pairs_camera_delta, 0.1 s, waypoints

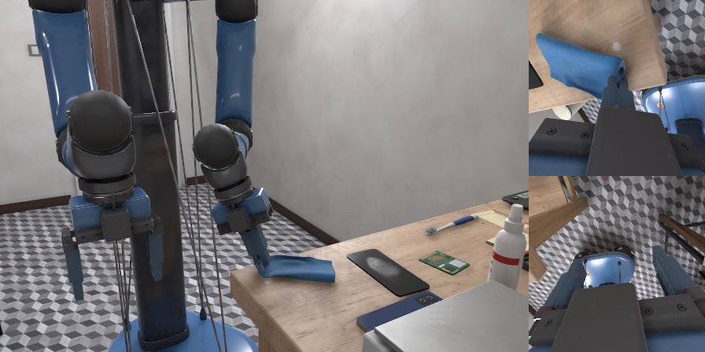R -205 144 580, -1 96 30, -88 14 -46, 94. L -5 151 753, 35 91 23, -92 30 24, 3. Camera 1267, 0 -95 -30

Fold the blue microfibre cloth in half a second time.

R: position x=+0 y=+0 z=+0 | L: position x=+1 y=+12 z=-32 rotation rx=-0.4 ry=-24.0 rz=+9.2 grip=-1
